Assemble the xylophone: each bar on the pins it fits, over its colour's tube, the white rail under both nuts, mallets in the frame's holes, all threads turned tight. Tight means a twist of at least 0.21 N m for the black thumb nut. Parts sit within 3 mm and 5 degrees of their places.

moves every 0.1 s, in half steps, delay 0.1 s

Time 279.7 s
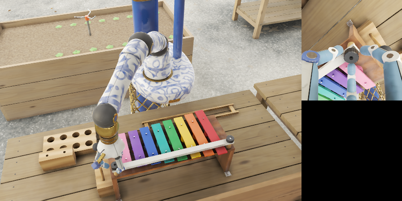C542 R460705394499600501433499574039t500473647i523514646m476513646e484628470

R500500500499390498500e476500506
R498500501500390500500
R500500500500390500500
R502498499500390500500
R500500500500390500500
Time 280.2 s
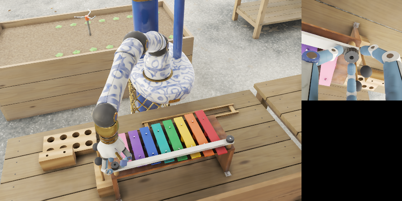C542 R460705394500600500401500484039t500473647i523514646m476513646e480628472

R501500502500390500500
R501500502502390499500
R500500500502390499500
R499500498500390500500
R500498500500390500500
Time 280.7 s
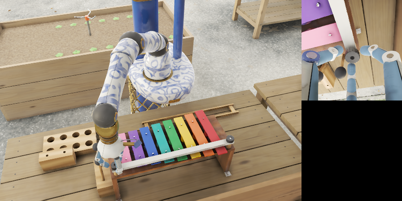C542 R460705394500600501460500408039t500473647i523514646m476513646e476628472

R501498502500390500500e476504506
R500500500500388500500
R500500500500390500500
R500500500502390499500
R500500500502390499500
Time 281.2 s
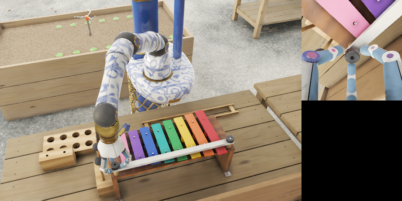C542 R460705394499600500556500417039t500472647i523514646m476513646e471629474

R498500501500390500500
R500500500500390500500
R502500499500390500500
R500500500500390500500
R501500502500390500500
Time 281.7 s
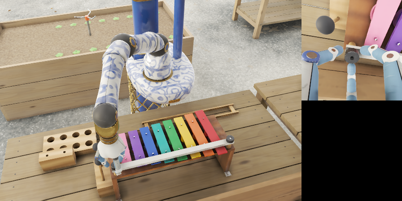C542 R460705394500600500600500502039t500473647i523514646m476513646e468631474

R501498502500390500500
R500500500500390500500
R500500500500396500500t500503500i499499500m502499500
R502502499500432500500t500509500i494496500m507496500
Rt500502500i499499500m502500500
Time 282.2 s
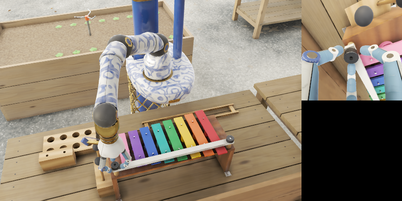C542 R460705394499600500556500583037t500474647i523513646m477513646e464633475

R502500499500496500500t500506498i492495497m508496497
R500500500t500511495i487492494m514493493
Rt500516493i481489491m519489490
Rt500512495i486492494m513492494
R500498500500508500500t500512495i486492493m513492494
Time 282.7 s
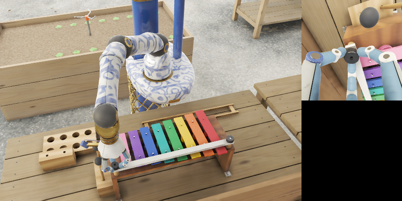C542 R460706394500600500552500585024t500479646i517510645m483510645e464633475

R500498500500544500500i485492493e497502499
R500500500500584500500m514491493
R500500500500604500500t500513494i484491492m515491492
R500498500500608500500i484490491m516490491
R500500500500608500500t500514494
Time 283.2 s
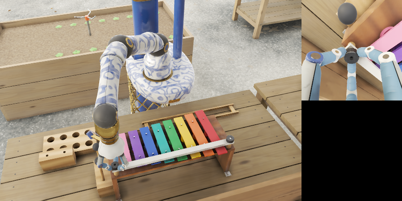C542 R460706394500600500591500542024t500480646i517510645m483510645e465633475

R500500500500608500500
R500498500500610500500
R501498502500610500500
R499500503500608500500
R499500503500608500500
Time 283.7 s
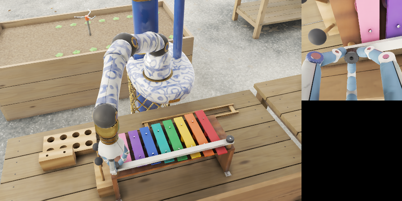C542 R460706394500600500585500447024t500480646i517510645m483510645e469630474

R501498502500610500500
R501498502500610500500
R501498502500608500500e510496498
R501498502500608500500
R501498502500608500500
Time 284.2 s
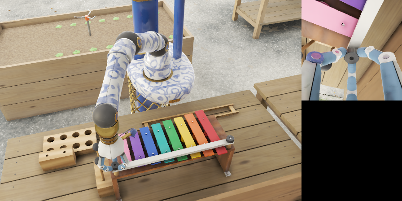C542 R460706394500600500503500400024t500480646i517510645m483510645e473629473

R501498502500610500500
R501498502500610500500
R501498502500608500500
R501498502500608500500
R501498502500608500500
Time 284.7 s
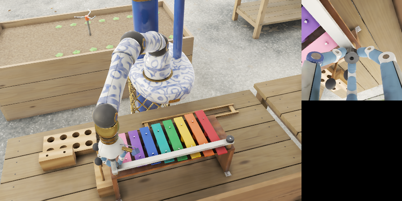C542 R460706394500600500418500442024t500480646i517510645m483510645e477628472

R501498502500608500500
R500498500500610500500
R500498500500610500500e509500496
R501498502500608500500
R501498502500608500500
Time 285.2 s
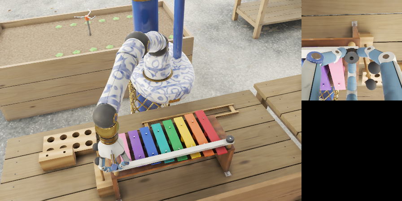C542 R460706394500600500407500537024t500480646i517510645m483510645e481628471

R500498500500610500500
R500498500500610500500
R500498500500602500500t500510496i487493494m512492494
R500498500501574502500t500503498i496497498m504497498
Rt500499500i501500500m499500500
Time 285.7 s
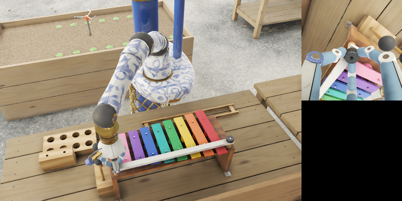C542 R460706394500600500475500597025t500479646i517510645m483510645e485628470

R500498500500472500500t500499500m499501500
R500498500500420500500t500499500i501501500m499501500
R500500500500394500500t500498500i502501500m499501500
R500500500500390500500t500496500i503502500m498502500
R500500500500390500500i503501500
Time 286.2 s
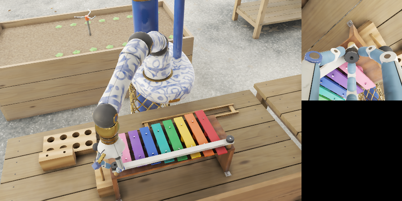C542 R460706394500600500432499574030t500477646i520512646m481511646e484628470

R501500502500390500500m497502500
R501500502500388500500t500499500i502501500
R500498500501388497500t500499500
R500500500502390499500i501501501m498501501e474506505
R500500500500390500500i501501501
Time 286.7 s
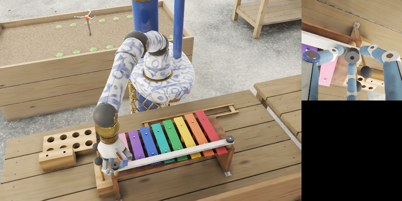C542 R460705394500600501402500482037t500473646i523513646m478513646e480627471

R500498500500390500500
R500498500500390500500
R500500500500390500500
R500500500501390497500
R500500500502390499500
